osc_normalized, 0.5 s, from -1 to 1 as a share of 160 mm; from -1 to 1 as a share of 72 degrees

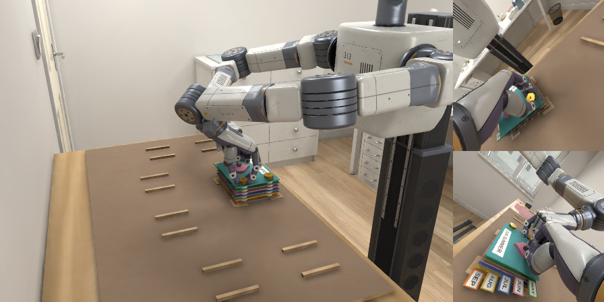R 461 -34 76, 0 51 -86, 0 86 51, 0, tips 21 44 81, 17 51 125, 6 43 75, -10 40 66, -22 39 60. L 481 50 74, -3 -1 -100, 99 -16 -2, 15, tips 17 -32 124, 25 -63 125, 6 -62 124, -10 -43 56, -22 -42 51. Base. Camera 815 876 518, -31 -87 -39, -94 34 -2

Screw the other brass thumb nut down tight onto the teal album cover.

[0.000, 0.000, 0.000, 0.000, 0.000, 0.000, 1.00, 0.000, 0.000, 0.000, 0.000, 0.000, 0.000, 0.000, 0.000, 0.000, 0.000, 0.000, 0.000, 0.000, 0.000, 0.000, -0.005, 0.002, 0.000, 0.003, -0.004, -0.232, 1.00, 0.000, 0.000, 0.000, 0.000, 0.000, 0.000, 0.000, 0.000, 0.000, 0.000, 0.000, 0.000, 0.000, 0.000, 0.000, 0.000, 0.000, 0.000]
